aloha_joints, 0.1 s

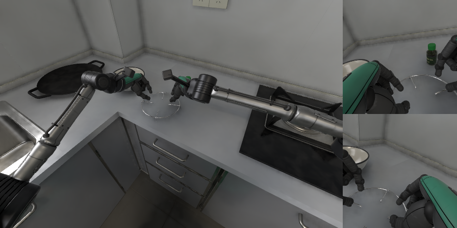R joints 82 35 -82 97 29 -53 93, 637 -5 63, 24 43 -87, 97 -14 20, 11, tips 15 28 125, 15 65 126, 6 44 74, -10 40 66, -22 39 60. L joints 48 27 -28 90 50 -57 23, 652 94 62, 10 -50 -86, -97 15 -20, 11, tips 15 -28 124, 15 -64 126, 6 -43 74, -10 -40 66, -22 -39 59. Torso joints 193. Base. Head 0 35. Camera 170 0 433, 70 0 -71, 0 -100 0
[0.835, 0.474, -0.483, 1.578, 0.870, -0.991, 0.410, 0.11, 0.015, -0.028, 0.124, 0.015, -0.064, 0.126, 0.006, -0.043, 0.074, -0.010, -0.040, 0.066, -0.022, -0.039, 0.059, 1.426, 0.605, -1.431, 1.701, 0.505, -0.922, 1.624, 0.11, 0.015, 0.028, 0.125, 0.015, 0.065, 0.126, 0.006, 0.044, 0.074, -0.010, 0.040, 0.066, -0.022, 0.039, 0.060, 0.193, 0.000, 0.000, 0.000, 0.000, 0.604]

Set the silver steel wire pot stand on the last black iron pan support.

[0.825, 0.467, -0.486, 1.540, 0.878, -0.958, 0.377, 0.11, 0.015, -0.029, 0.124, 0.015, -0.065, 0.126, 0.006, -0.043, 0.074, -0.010, -0.040, 0.066, -0.022, -0.039, 0.059, 1.401, 0.585, -1.435, 1.671, 0.472, -0.906, 1.637, 0.11, 0.015, 0.028, 0.125, 0.015, 0.066, 0.126, 0.006, 0.043, 0.075, -0.010, 0.040, 0.066, -0.021, 0.039, 0.060, 0.193, 0.000, 0.000, 0.000, -0.001, 0.603]
